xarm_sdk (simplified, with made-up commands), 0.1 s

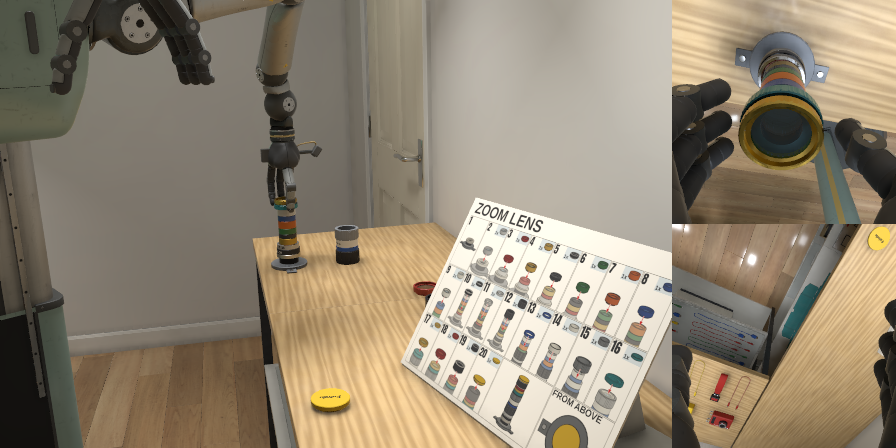R 515 45 1348, 0 0 -100, 0 100 0, 126, tips 0 -75 145, 23 74 147, 0 74 147, -23 74 147. L -126 680 1013, -1 0 -100, 92 -39 -1, 72, tips 0 45 144, 23 -43 146, 0 -44 146, -23 -44 146. Base. Camera 1231 -270 1363, -75 61 -24, 64 77 -5
right.set_servo_cartesian([514.8, 45.2, 1348.0, -179.9, -0.1, 180.0])
right.set_gripper_position(850)
right.move_thumb(0.0, -75.3, 145.1)
right.move_index(23.0, 73.6, 146.7)
right.move_middle(0.0, 73.6, 146.7)
right.move_ring(-23.0, 73.6, 146.7)
left.set_servo_cartesian([-126.3, 679.7, 1012.8, -179.6, 0.4, 67.3])
left.set_gripper_position(483)
left.move_thumb(0.0, 45.4, 144.5)
left.move_index(23.0, -43.3, 146.3)
left.move_middle(0.0, -44.0, 146.3)
left.move_ring(-23.0, -43.8, 146.5)
base.move(0.0, 0.0, 0.0)

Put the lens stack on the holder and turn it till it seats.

right.set_servo_cartesian([514.6, 45.1, 1348.0, -179.9, -0.1, 180.0])
left.set_servo_cartesian([-126.3, 678.8, 1012.9, -179.6, 0.4, 67.5])
left.set_gripper_position(451)
left.move_thumb(0.0, 41.4, 144.5)
left.move_index(23.0, -39.3, 146.3)
left.move_middle(0.0, -40.0, 146.3)
left.move_ring(-23.0, -39.8, 146.5)
base.move(0.1, 0.0, 0.0)
